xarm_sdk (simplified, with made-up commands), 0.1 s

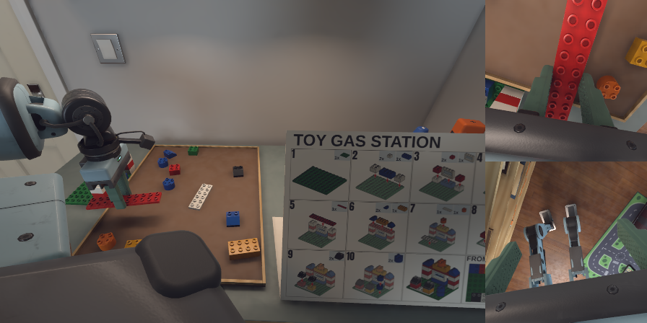R 339 -135 178, 0 0 -100, 0 -100 0, 110. L 180 529 73, 0 -1 -100, -49 -87 1, 31. Base. Head 53 34. Camera 182 70 426, 50 66 -57, 80 -60 0
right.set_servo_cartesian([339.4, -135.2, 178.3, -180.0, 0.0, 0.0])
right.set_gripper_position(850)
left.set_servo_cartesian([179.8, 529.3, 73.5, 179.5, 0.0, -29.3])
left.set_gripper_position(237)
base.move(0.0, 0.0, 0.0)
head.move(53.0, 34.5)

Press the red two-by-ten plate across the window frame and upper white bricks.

right.set_servo_cartesian([339.4, -134.9, 177.9, -180.0, 0.0, 0.0])
left.set_servo_cartesian([180.0, 573.3, 89.9, 179.6, 0.5, -8.6])
left.set_gripper_position(2)
